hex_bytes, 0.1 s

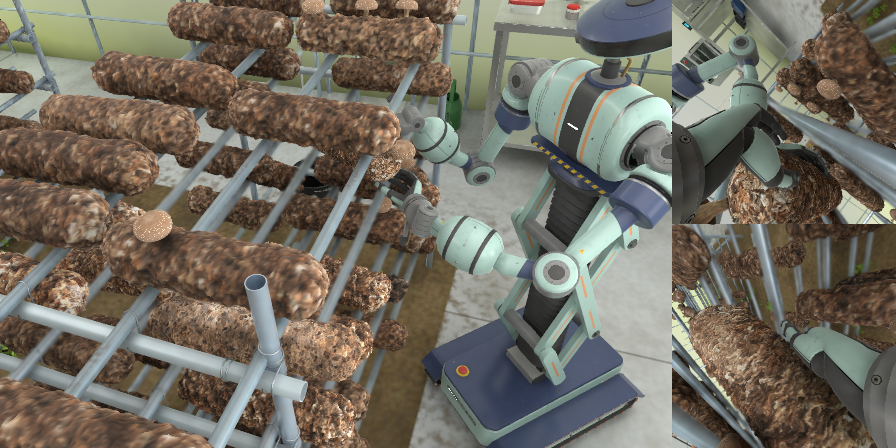R -40 891 1341, -85 -29 -44, -41 89 22, 0, tips 56 103 75, 23 107 124, 2 98 126, -13 94 121. L 84 940 1206, -73 -8 68, -63 -32 -71, 52, tips 16 -13 124, 21 -80 125, 4 -80 125, -13 -81 121. Camera 2036, -4 67 74, 100 6 0

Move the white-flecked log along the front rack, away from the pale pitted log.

8B281774F7FC80B7FEFFF8008008008008008008028197FF8008008007C372A8638117FA7FF7CB800800800800800800800800800800800800
